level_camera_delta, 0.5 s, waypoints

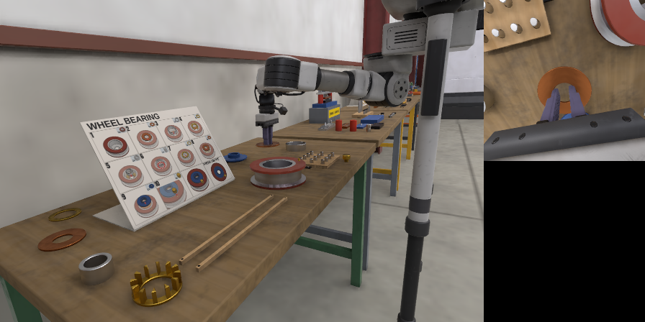R 92 232 1160, -2 100 1, -56 0 -83, 18. Base. Camera 324, -2 25 97, 100 7 0

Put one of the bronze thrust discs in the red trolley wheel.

R508501376500500500503 B499500500
